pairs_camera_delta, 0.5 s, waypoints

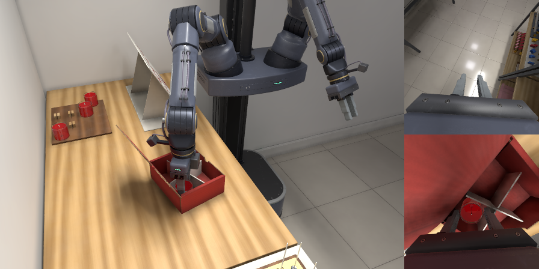R -53 147 951, 0 82 58, 18 -57 80, 59. L 508 -67 1099, 36 93 11, -78 36 -51, 26. Base. Camera 726, 0 -82 -58

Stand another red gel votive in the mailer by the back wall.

R: position x=-5 y=-36 z=-19 rotation rx=-0.1 ry=-0.3 rz=-0.3 grip=+1 | L: position x=+0 y=+0 z=+0 rotation rx=-0.1 ry=+0.0 rz=+0.2 | base forward=+0 left=+0 turn_left=+0.0
